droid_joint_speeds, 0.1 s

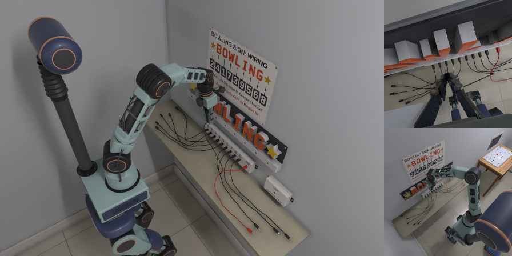R joints 24 25 41 102 -23 51 26, 543 70 243, 17 0 -99, 2 -100 0, 12. Torso joints 375. Base. Camera -145 -784 1205, 41 60 -68, 83 -56 1

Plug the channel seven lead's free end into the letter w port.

[-0.14, 0.15, -0.06, -0.14, -0.09, 0.02, 0.10, 1.00, 0.000, 0.000, 0.000, 0.00]
